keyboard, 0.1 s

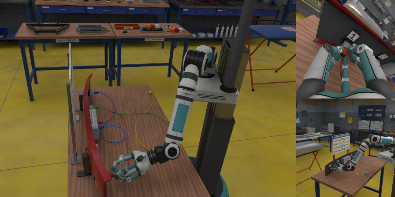R -81 825 798, -92 33 -23, -14 29 95, 23, tips 0 -20 147, 19 -6 146, 12 16 147, -12 15 148, -20 -8 148. Base. Camera 910, 3 50 87, 100 -7 0

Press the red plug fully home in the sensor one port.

> d5 r7 l1 z19 thumb 0 -4 0 index 3 -1 0 middle 2 3 0 ring -2 3 -1 little -3 0 0
